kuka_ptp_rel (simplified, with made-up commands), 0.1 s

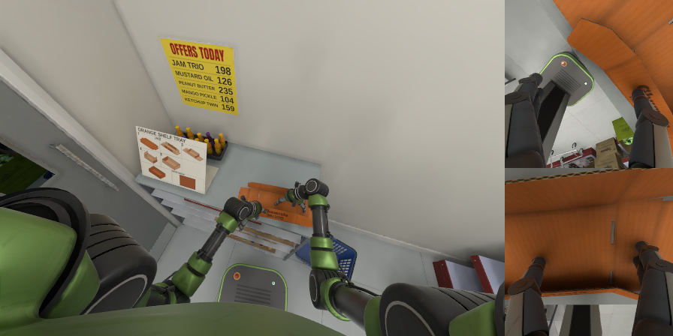R joints -3 2 94 39 -91 98, 482 -130 15, 1 -1 -100, -5 -100 1, 126, tips 0 -75 145, 12 74 147, -12 74 147. L joints -24 -16 115 18 -63 152, 375 56 32, 0 0 -100, 65 -76 0, 126, tips 0 75 146, 12 -74 147, -12 -75 146. Torso joints 727. Base. Camera 97 13 863, 57 9 -81, 16 -99 0

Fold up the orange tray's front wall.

R: GRIP(116.9)
